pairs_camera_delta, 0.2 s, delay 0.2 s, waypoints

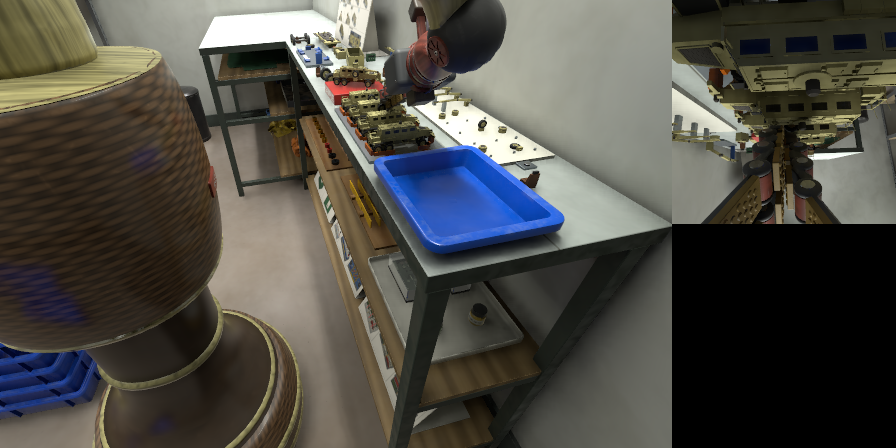R 101 -250 641, -16 -13 98, -98 17 -14, 0. Base. Camera 1052, -4 -78 -62

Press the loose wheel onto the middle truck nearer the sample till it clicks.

position x=-3 y=+11 z=+10 rotation rx=-0.1 ry=-0.1 rz=+0.3 | base forward=+0 left=+0 turn_left=+0.0
